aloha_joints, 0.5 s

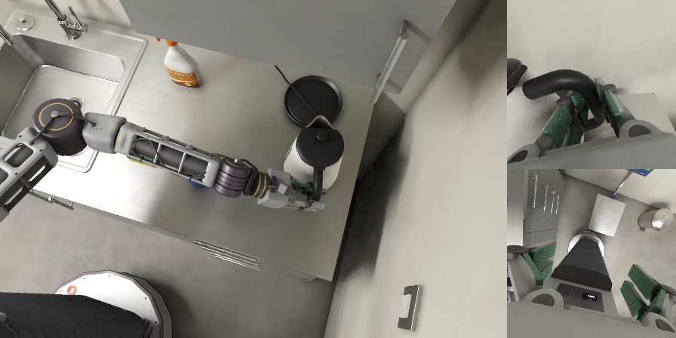R joints 137 24 -91 103 -44 97 -98, 352 25 1393, 0 0 -100, 0 -100 0, 112. L joints 34 78 -43 84 50 -22 38, 716 648 1057, 87 15 -47, 20 -98 5, 24. Torso joints 430. Camera 689 383 2035, -14 29 -95, 95 30 -5
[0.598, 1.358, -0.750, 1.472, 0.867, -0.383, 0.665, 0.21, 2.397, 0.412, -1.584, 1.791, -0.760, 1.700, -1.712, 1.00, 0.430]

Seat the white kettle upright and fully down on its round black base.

[0.593, 1.356, -0.740, 1.488, 0.786, -0.411, 0.690, 0.00, 2.398, 0.415, -1.584, 1.795, -0.760, 1.700, -1.712, 1.00, 0.430]
